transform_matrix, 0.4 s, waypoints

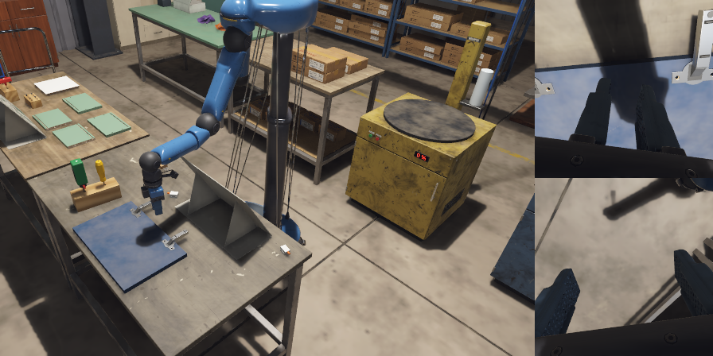R 185 -581 116, 0 0 -100, 0 100 0, 94. L 367 651 118, 0 0 -100, -47 88 0, 27. Base. Camera -24 1864 1166, -2 -81 -59, -100 0 4
right matrix: -1.000 0.000 -0.001 0.185 0.000 1.000 -0.001 -0.581 0.001 -0.001 -1.000 0.116; gripper: 0.094
left matrix: -0.881 -0.473 -0.003 0.367 -0.473 0.881 0.004 0.651 0.001 0.005 -1.000 0.118; gripper: 0.027
base: 0.000 0.000 0.000

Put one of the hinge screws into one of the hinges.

right matrix: -1.000 0.000 0.000 0.185 0.000 1.000 0.000 -0.581 0.000 0.000 -1.000 0.116
left matrix: -0.987 -0.161 -0.006 0.434 -0.161 0.987 -0.003 0.526 0.006 -0.003 -1.000 0.135; gripper: 0.022
